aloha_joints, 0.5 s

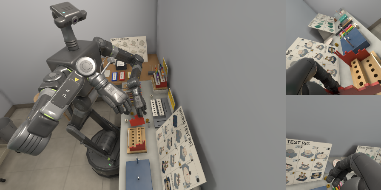R joints 91 68 -54 127 72 -104 72, 397 -303 466, 11 7 -99, 93 -35 7, 13, tips 15 33 124, 24 61 125, 7 61 125, -10 40 66, -21 39 60. L joints 51 29 -81 114 29 -46 26, 383 -68 151, 22 -20 -96, -43 86 -27, 1, tips 14 -37 125, 23 -51 126, 7 -54 125, -10 -42 56, -22 -41 51. Torso joints 385. Base. Camera 599 -689 928, -21 71 -67, 97 25 -4
[0.896, 0.505, -1.406, 1.984, 0.500, -0.802, 0.461, 0.01, 0.014, -0.037, 0.125, 0.023, -0.051, 0.126, 0.007, -0.054, 0.125, -0.010, -0.042, 0.056, -0.022, -0.041, 0.051, 1.583, 1.195, -0.938, 2.216, 1.263, -1.812, 1.248, 0.13, 0.015, 0.033, 0.124, 0.024, 0.061, 0.125, 0.007, 0.061, 0.125, -0.010, 0.040, 0.066, -0.021, 0.039, 0.060, 0.385, 0.000, 0.000, 0.000]

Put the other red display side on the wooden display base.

[0.841, 0.495, -1.414, 1.956, 0.435, -0.770, 0.465, 0.00, 0.018, -0.049, 0.121, 0.023, -0.050, 0.125, 0.006, -0.050, 0.123, -0.011, -0.043, 0.055, -0.021, -0.040, 0.052, 1.583, 1.194, -0.938, 2.217, 1.262, -1.813, 1.249, 0.13, 0.015, 0.033, 0.124, 0.024, 0.060, 0.125, 0.007, 0.061, 0.125, -0.010, 0.040, 0.066, -0.021, 0.039, 0.060, 0.385, 0.000, 0.000, 0.000]
